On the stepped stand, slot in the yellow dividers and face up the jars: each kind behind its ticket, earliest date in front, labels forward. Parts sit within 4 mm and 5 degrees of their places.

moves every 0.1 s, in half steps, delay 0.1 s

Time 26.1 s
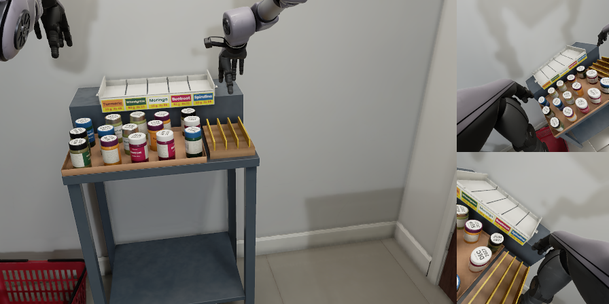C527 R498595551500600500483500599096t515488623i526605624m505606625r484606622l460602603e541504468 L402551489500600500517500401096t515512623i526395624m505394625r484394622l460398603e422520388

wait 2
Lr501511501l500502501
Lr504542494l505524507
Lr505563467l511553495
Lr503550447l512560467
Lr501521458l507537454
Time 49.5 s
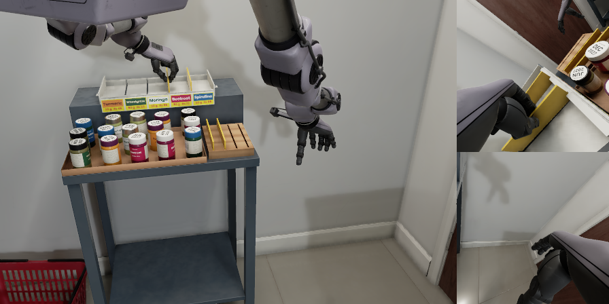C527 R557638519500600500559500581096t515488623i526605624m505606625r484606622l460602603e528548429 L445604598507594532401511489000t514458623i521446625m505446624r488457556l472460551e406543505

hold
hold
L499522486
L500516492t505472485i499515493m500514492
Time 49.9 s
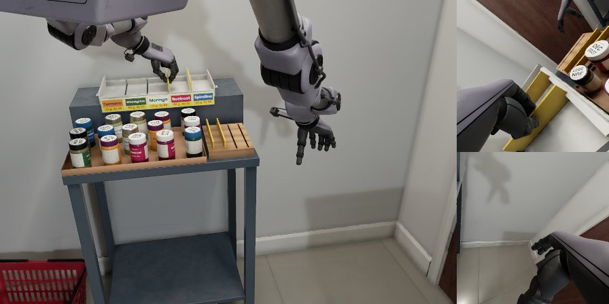C527 R557638519500600500559500581096t515488623i526605624m505606625r484606622l460602603e528548429 L445605598507594532401511488000t513458623i521446625m505446624r488457556l472460551e406543505

L500510494t502490496i500505498m500505498
L500506498t500501500i500499500m500500501
L500504498m500499500
L500502500
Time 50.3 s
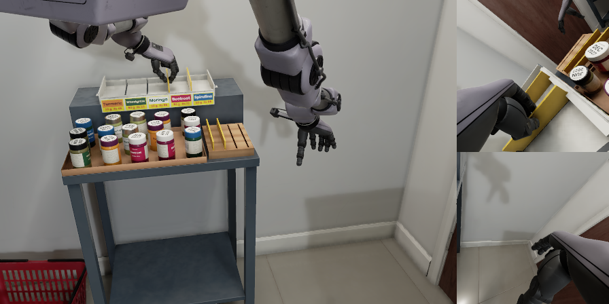C527 R557639518500600500559500581096t515488623i526605624m505606625r484606622l460602603e528548429 L445605598506595531401510488001t513460623i521444625m505445625r488457556l472460551e407542506

L500494500t500500499i500499500m500499499
L500486500t500502500i500497500m500498500
L500472500t501506500i501494500m500494500r500501503l500501502
L502460498t502508501r500502506l500501504
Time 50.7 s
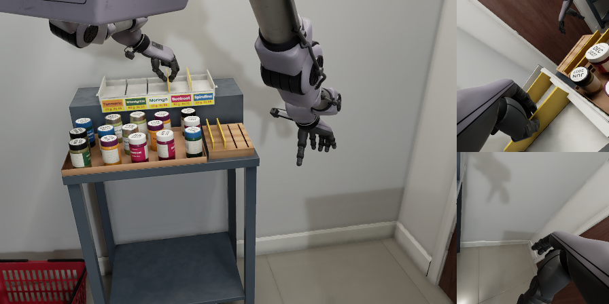C527 R557639518500600500559500581096t515488623i526605624m505606625r484606622l460602603e528548429 L445603598506595530401510488005t513462623i521442625m505443625r488457556l472460551e407541506

L515458485t501506501i500497500r500503507l500501505
L531464469t501502501m500499501r500501506l500501505
L548478450r500500504l500501504
L558488440r500500503l500501503
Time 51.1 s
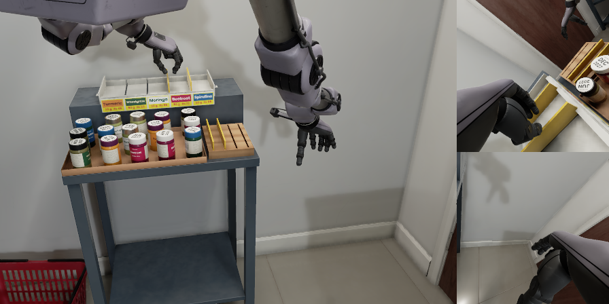C527 R557639518500600500559500581096t515488623i526605624m505606625r484606622l460602603e528548429 L449595594506595531401510488016t515469624i522438625m505438625r489460564l473462557e403545502

L567500429
L573512425
L577528423498500500500l500500501
L577540425
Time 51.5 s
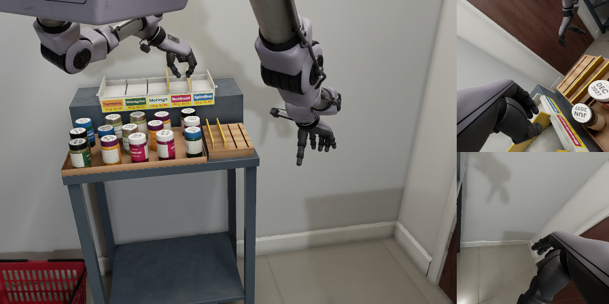C527 R557639518500600500559500581096t515488623i526605624m505606625r484606622l460602603e528548429 L463596580506595531401510488015t515468624i522438625m505438625r489460566l473462559e405553492

L575554429
L571566431498498500500
L565570437498498502500
L564572441
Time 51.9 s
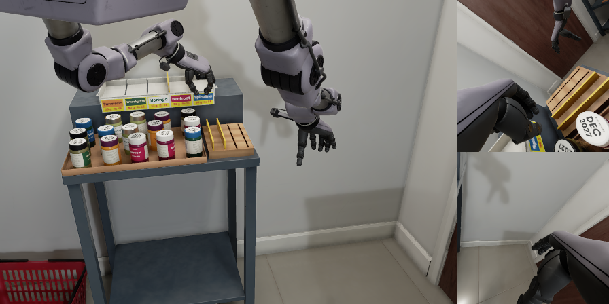C527 R557639518500600500559500581096t515488623i526605624m505606625r484606622l460602603e528548429 L478607565505596529401510487015t515468624i522438625m505438625r489460566l473462560e416561479

L558570448
L552568452
L540558460498500502500
L531544471
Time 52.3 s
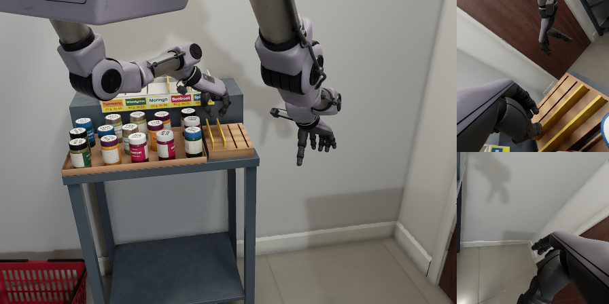C527 R557639518500600500559500581096t515488623i526605624m505606625r484606622l460602603e528548429 L490621555505596529401509487015t515468624i522438625m505438625r489460566l473462560e427564470

L517524485
hold
hold
hold
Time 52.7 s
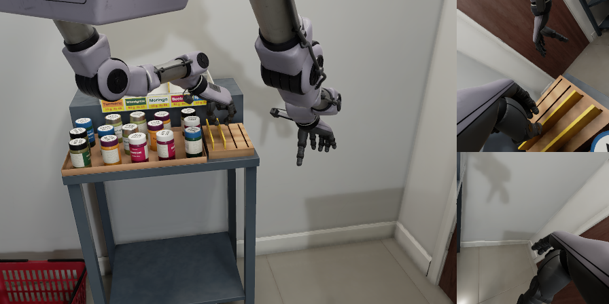C527 R557639518500600500559500581096t515488623i526605624m505606625r484606622l460602603e528548429 L493626552504596528401508487015t515468624i522438625m505438625r489460566l473462560e431564468

L498522500500498500500
L494542500t500499500i500501500m500502500
L494546500t500496500i500504500m500505500
L498532500t500496500m500505500
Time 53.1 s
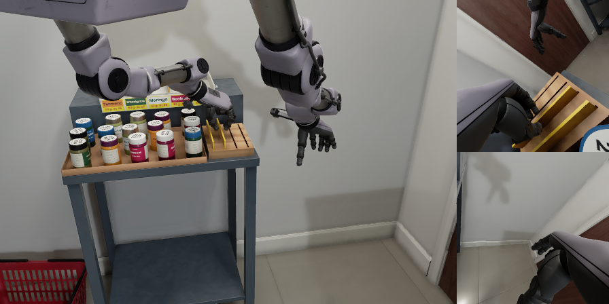C527 R557639518500600500559500581096t515488623i526605624m505606625r484606622l460602603e528548429 L492631552503596528401508486014t515468624i522438625m505439626r489460566l473462560e432563468

L500516500t500496500i500504500m500506500
Lt500496500i500504500m500506500
Lt500496500i500504500m500506499
Lt500496500i500504500
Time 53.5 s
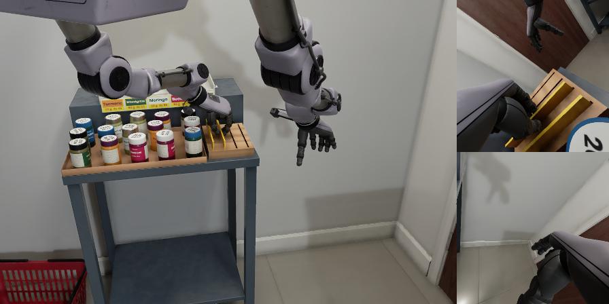C527 R557639518500600500559500581096t515488623i526605624m505606625r484606622l460602603e528548429 L492634552504596528401508486003t515463624i521444625m505446626r489460566l473462560e432563470

Lt500501500i500505500m500501499
Lt501492498i500503499m500505498
L500488500t503476489i499510495m500513493r500499498l500500498
L500472500t505462479i499516491m500519489r500500497
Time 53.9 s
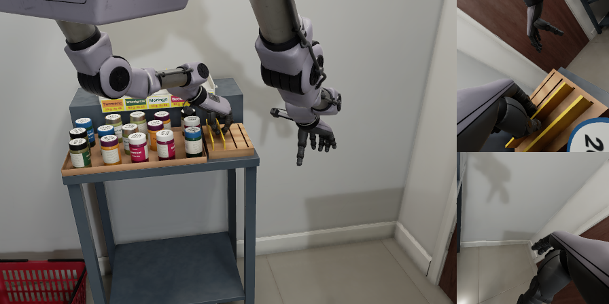C527 R557639518500600500559500581096t515488623i526605624m505606625r484606622l460602603e528548429 L492634552503596528401508486000t515462625i521447625m505447626r489460566l473462560e432563470

L500452500t506460476i498519490m500521487r500500497l500500497
L500438500r500500497
L494424500r500500497l500500498
L486414501500502500500t507463478r500500497l500500498
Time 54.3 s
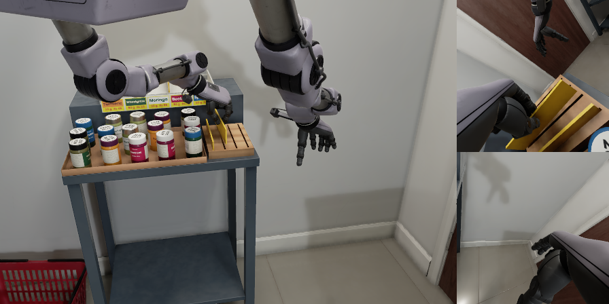C527 R557639518500600500559500581096t515488623i526605624m505606625r484606622l460602603e528548429 L492623552504596528401508486000t514459623i521447625m505447626r489460562l473462556e431564467

L476408503r500500497l500500498
L470406509500502500500
L461410518500502500500i498520490r500499497l500499498
L451414528500504500500
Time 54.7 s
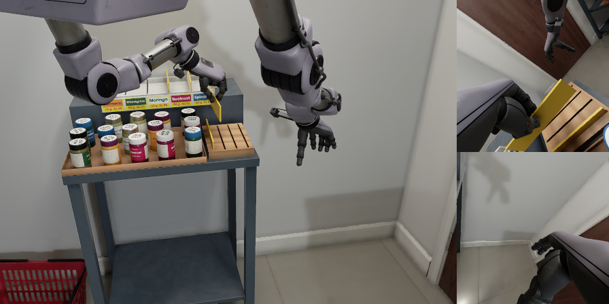C527 R557639518500600500559500581096t515488623i526605624m505606625r484606622l460602603e528548429 L487605553504596529401508487000t515459623i521447625m505447625r489460558l473462554e426565467

L442424540
L434432551r500499499l500499498
L424448559
L419462563
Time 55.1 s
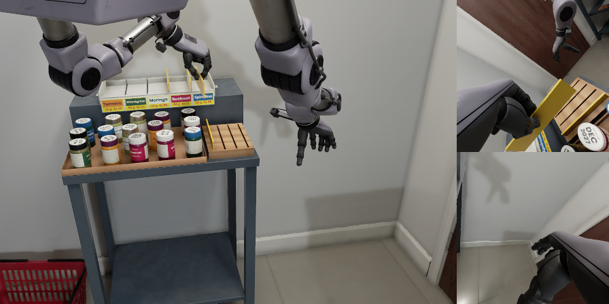C527 R557639518500600500559500581096t515488623i526605624m505606625r484606622l460602603e528548429 L475590561504596529401508489000t515459623i521446625m505448625r488458556l472461552e414562476

L411478570
L409492572500498500500
L405504572
L407514570500496500500
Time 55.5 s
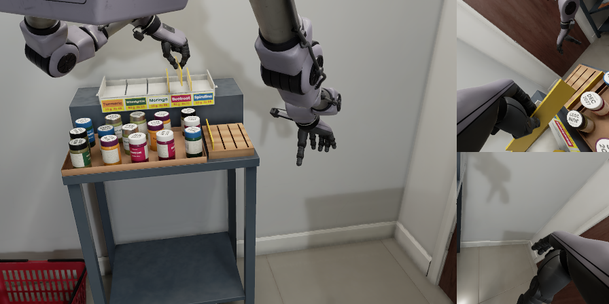C527 R557639518500600500559500581096t515488623i526605624m505606625r484606622l460602603e528548429 L456586575504596528401508488000t515459623i521446625m505448625r488458556l472460551e398554488

L409524570
L415530566
L420534561500498500500
L428534557500496500500
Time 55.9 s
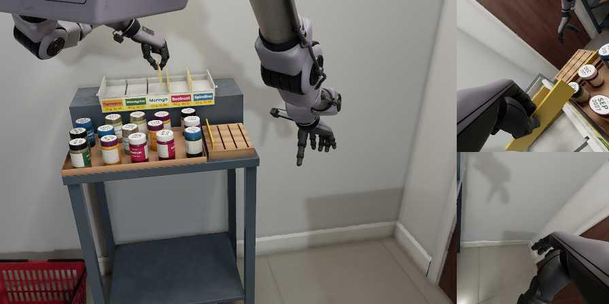C527 R557639518500600500559500581096t515488623i526605624m505606625r484606622l460602603e528548429 L438591589504596528401508487000t515459623i521446625m505448625r488458556l472460551e389546497

L442532546
L455526534
L475516519
hold
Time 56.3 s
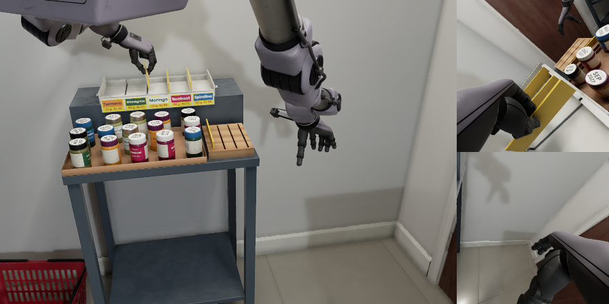C527 R557639518500600500559500581096t515488623i526605624m505606625r484606622l460602603e528548429 L427597598504596528401508485000t515459623i521446625m505448625r488458556l472460551e392539504

L500500500
hold
L500500500
L500504500502508498500
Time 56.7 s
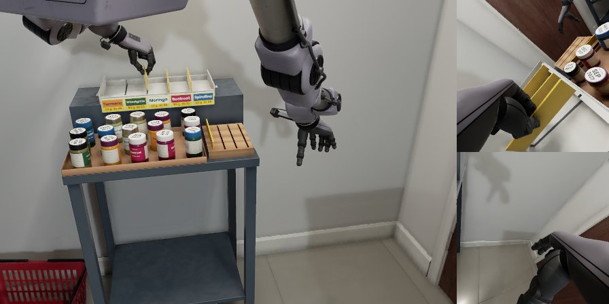C527 R557639518500600500559500581096t515488623i526605624m505606625r484606622l460602603e528548429 L426597598503596528401508485000t515459623i521446625m505448625r488458556l472460551e392539505

L500506500504514498500
L500504500504512498500
L500504500
L500508498
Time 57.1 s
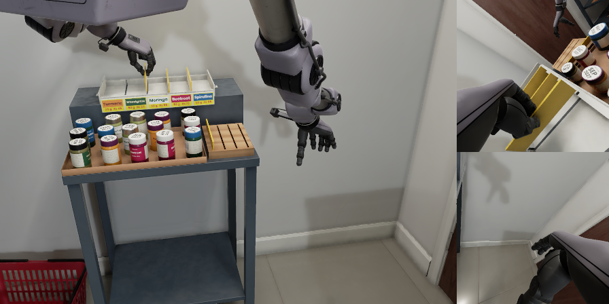C527 R557639518500600500559500581096t515488623i526605624m505606625r484606622l460602603e528548429 L426598598507595530401510492000t515459623i521446625m505448625r488458556l472460551e393538506

L500508500
L500510500
L500510500
L502510498
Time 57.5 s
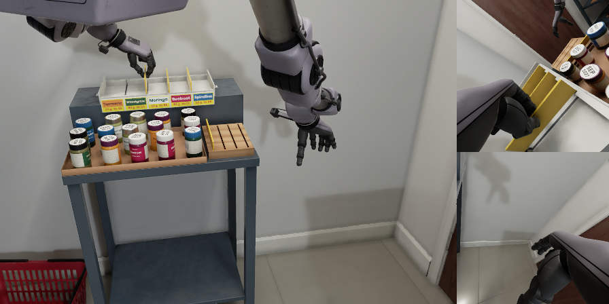C527 R557639518500600500559500581096t515488623i526605624m505606625r484606622l460602603e528548429 L426600598507595530401509492000t515459623i521446625m505448625r488458556l472460551e394537507

L500510498
L500510496
hold
hold
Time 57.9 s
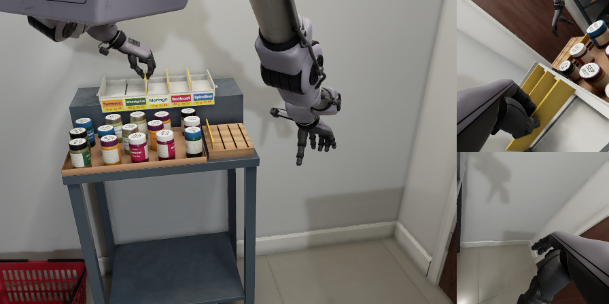C527 R557639518500600500559500581096t515488623i526605624m505606625r484606622l460602603e528548429 L426601598507595530401510492000t515459623i521446625m505447625r488458556l472460551e395538507

L500518494i498521489m500521486r500499500l500499499
L500530492
L500538488
L501538484
L499534482
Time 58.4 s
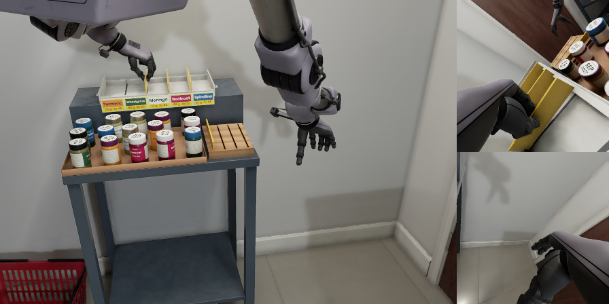C527 R557638519500600500559500581096t515488623i526605624m505606625r484606622l460602603e528548429 L426603599507595531401510492000t514459623i521447625m505448625r488457556l472460550e396538507

L499532482
Lt507462477i498519490m500520487
hold
hold
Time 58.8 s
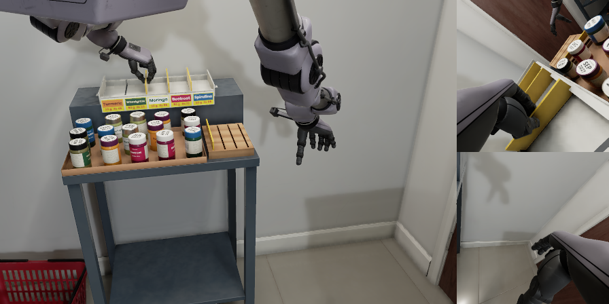C527 R557638519500600500559500581096t515488623i526605624m505606625r484606622l460602603e528548429 L426605598507595531401510493000t514459623i521447625m505448625r488457556l472460550e396538506

L500520488
L500514492t505471485i499515493m500516491
L500510496t501489496i500505498m500506497
L500504498t500501500i500499500m500501500
L500502500m500499500
